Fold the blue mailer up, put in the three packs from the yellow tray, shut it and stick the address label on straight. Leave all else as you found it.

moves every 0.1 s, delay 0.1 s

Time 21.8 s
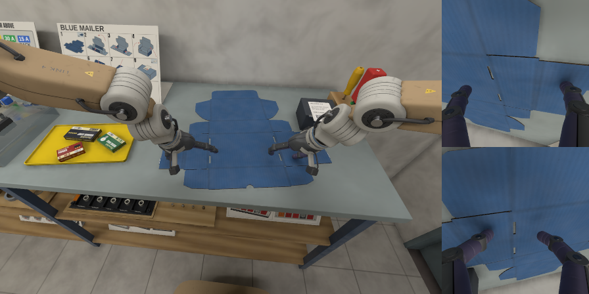C546 R551612348479588542403476501064t500460646i500540647e606526289 L477611348522589541403524501126t500575646i500426647e415520311 E506547

R492501458498504501500 L493499469500504500500e491497497
R492501458498503501500 L493499469499503500500e492496497
R492501458499503500500t500498500 L493499469499503500500e493496497
R492501460499503500500 L493499470500503500500
R493501464499503501500 L493499473500503500500
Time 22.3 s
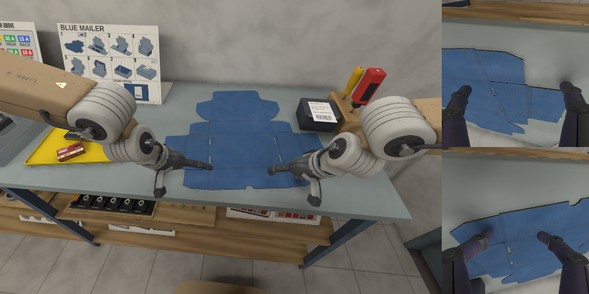C546 R547612328482588543403476507064t500460646i500540647e607525288 L474611333525589539403524507126t500575646i500426647e410518309 E506547

R494500470499503501500e492496504 L495499477
R496499481t500501500 L497499485499502500500
hold
hold
hold
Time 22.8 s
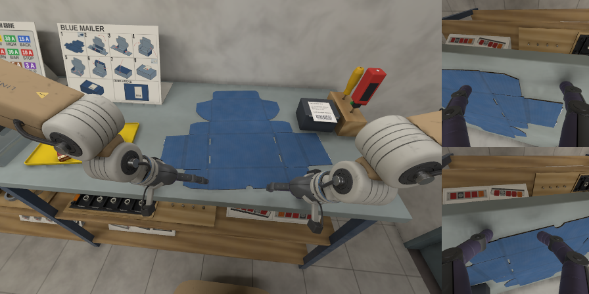C546 R545613319482588543404476510065t500459646i500540647e605524289 L472611325526589538404524510126t500575646i500426647e409518309 E506547

R500491506 L500491506
R500484515 L500485513
R503484525501499499500 L501485520500499500500
R507489533502498498500 L502489526500498500500
R512494542502498498500 L504492535500498500500
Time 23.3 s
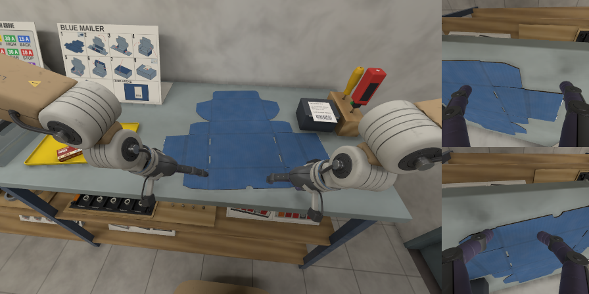C546 R546608326483589543403477509064t500459646i500540647e606522288 L472606332526589538403524509126t500575646i500426647e408516308 E506547

R515498546503498498500 L505496541500497500500e509501503
R516500548503498498500e498505502 L506498543501497500500
R516500546503497497500e492503505 L506498542501497500500
R515498548503497497500 L506498543501496500500
R515499547504498497500 L505498543501496500500
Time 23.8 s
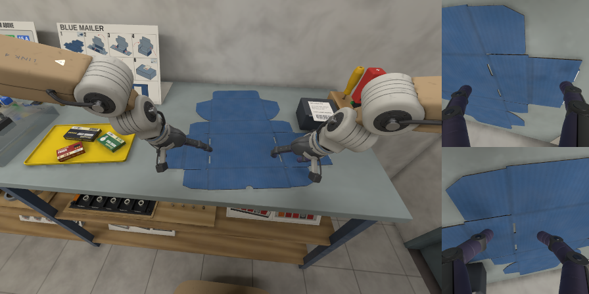C546 R553608348484588545402480505064t500459646i500540647e605523289 L474605351524589539403524505126t500575646i500426647e412516309 E506547

R515500547504498497500 L505498544501497500500
R515500546503498497500 L505499543501497500500
R514500545503498498500 L505500540501497500500
R511501543503498498500 L504500537501497500500
R507503538 L501502533
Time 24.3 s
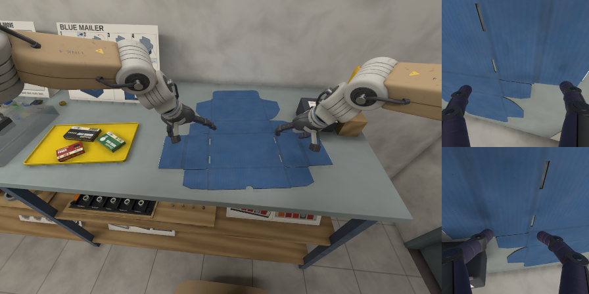C546 R561608375486586548401485499064t500459646i500540647e593529295 L478605375521589540403524499126t500575646i500426647e426522313 E506547

R502504533 L500503528
R500502519502500499500 L499502516
R498499505
hold
L500498498
